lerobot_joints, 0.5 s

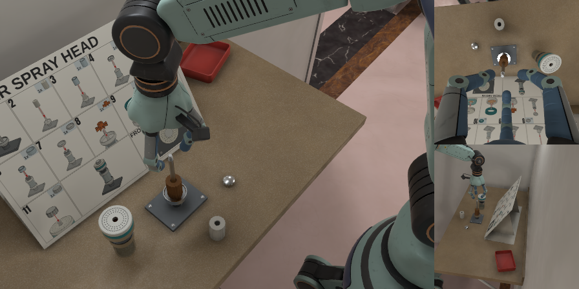R joints -17 3 103 -3 64 -25, 397 116 193, 0 1 -100, 73 68 1, 45, tips 0 -31 146, 26 15 147, -26 15 147. Torso joints 214. Base. Camera 105 475 790, 29 -54 -79, -88 -48 0
{"j1.pos": -16.7, "j2.pos": 3.3, "j3.pos": 103.3, "j4.pos": -3.0, "j5.pos": 63.5, "j6.pos": -25.3, "grip.pos": 32, "thumb_x.pos": 0.0, "thumb_y.pos": -31.2, "thumb_z.pos": 146.1, "index_x.pos": 26.3, "index_y.pos": 15.2, "index_z.pos": 146.8, "middle_x.pos": -26.0, "middle_y.pos": 15.0, "middle_z.pos": 146.8, "t1.pos": 213.6, "forward.pos": 0.0, "left.pos": 0.0, "turn_left.pos": 0.0}

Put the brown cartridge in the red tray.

{"j1.pos": -15.2, "j2.pos": 9.5, "j3.pos": 112.1, "j4.pos": -3.8, "j5.pos": 48.6, "j6.pos": -25.6, "grip.pos": 27, "thumb_x.pos": 0.0, "thumb_y.pos": -27.3, "thumb_z.pos": 147.2, "index_x.pos": 21.6, "index_y.pos": 12.3, "index_z.pos": 146.8, "middle_x.pos": -21.2, "middle_y.pos": 12.1, "middle_z.pos": 146.9, "t1.pos": 213.6, "forward.pos": 0.1, "left.pos": 0.0, "turn_left.pos": 0.0}
